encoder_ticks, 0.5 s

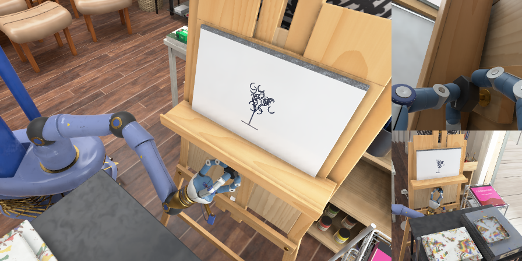R joints 3 73 -55 69 29 -88 -70, 721 -316 804, 63 -9 77, 46 84 -28, 23, tips 0 -5 139, 26 12 145, -24 9 146. Torso joints 91. Camera 620 -704 1396, 2 68 -73, 100 -3 0
2085,2881,1427,2837,2377,1043,1251,23,0,-5,139,26,12,145,-24,9,146,91

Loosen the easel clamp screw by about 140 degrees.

2093,2889,1430,2822,2388,1036,1246,39,0,-22,142,34,17,145,-32,15,146,91
